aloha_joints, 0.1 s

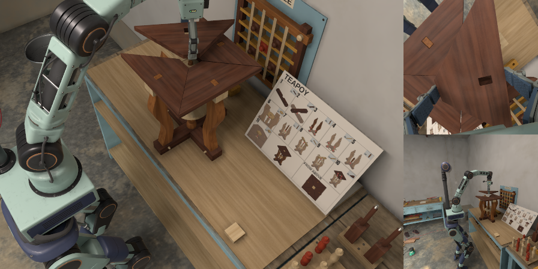R joints 18 25 33 73 -9 84 40, 552 60 441, 0 8 -100, 46 89 7, 134. Torso joints 349. Base. Camera -1 -705 1247, 37 46 -81, 79 -61 1
[0.308, 0.443, 0.571, 1.276, -0.159, 1.469, 0.705, 0.97, 0.349, 0.000, 0.000, 0.000]

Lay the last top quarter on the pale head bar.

[0.226, 0.469, 0.628, 1.315, -0.237, 1.436, 0.514, 0.90, 0.349, 0.000, 0.000, 0.000]
